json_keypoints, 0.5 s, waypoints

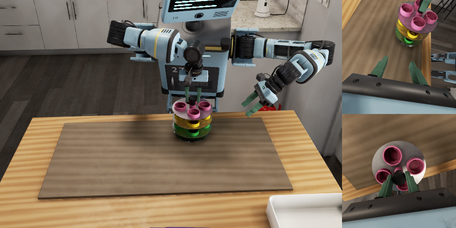R 436 26 180, -1 0 -100, 4 -100 0, 34. L 445 246 155, 11 -66 -74, -99 -17 1, 58. Base. Camera 1614 87 920, -82 -10 -57, -12 99 -1
{"right": {"points": [437.7, 26.1, 300.4, 434.8, 53.1, 180.5, 437.2, -0.8, 180.4]}, "left": {"points": [432.3, 324.7, 244.6, 406.7, 238.9, 155.7, 483.9, 252.2, 155.1]}, "base": [0.0, 0.0, 0.000]}

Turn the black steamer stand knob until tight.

{"right": {"points": [437.9, 26.8, 300.4, 446.0, 30.3, 180.3, 428.2, 21.3, 180.5]}, "left": {"points": [432.5, 324.9, 244.3, 406.9, 239.0, 155.4, 484.0, 252.3, 154.8]}, "base": [-0.1, -0.2, 0.000]}
